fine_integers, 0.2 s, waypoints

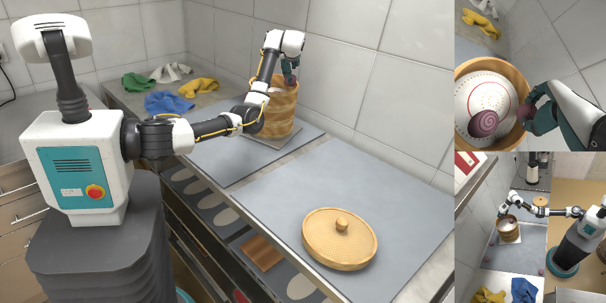R 503 -660 280, 13 -24 -96, 99 -1 14, 34, tips 15 21 124, 24 67 125, 7 72 125, -10 42 58, -22 41 53. Base. Camera -687 -331 759, 81 -5 -58, -6 -100 1
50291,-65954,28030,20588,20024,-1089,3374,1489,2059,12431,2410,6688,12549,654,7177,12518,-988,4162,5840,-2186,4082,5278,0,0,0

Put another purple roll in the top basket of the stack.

50391,-65351,24825,20121,19534,-1148,1834,1547,2664,12343,2342,6377,12474,602,6865,12436,-1001,4191,5905,-2128,4083,5359,9,6,6
